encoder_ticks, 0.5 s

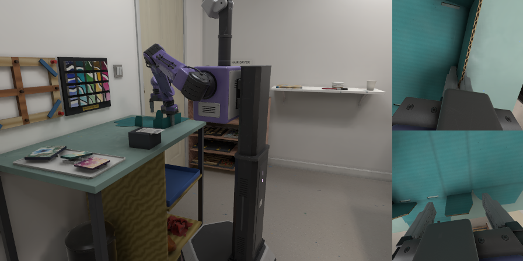R joints 97 31 73 65 -49 -97 -32, 627 -215 64, 0 0 -100, 100 8 0, 94. L joints 120 -10 47 87 -30 -46 -9, 447 -111 18, 2 -21 -98, -100 -7 -1, 7. Torso joints 737. Base. Camera -459 1162 383, 48 -84 -26, -87 -50 0
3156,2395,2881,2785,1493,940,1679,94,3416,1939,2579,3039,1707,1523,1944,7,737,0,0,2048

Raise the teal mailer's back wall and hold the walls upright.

3138,2392,2872,2778,1472,974,1662,94,3405,1934,2573,3031,1708,1526,1947,0,736,0,0,2048
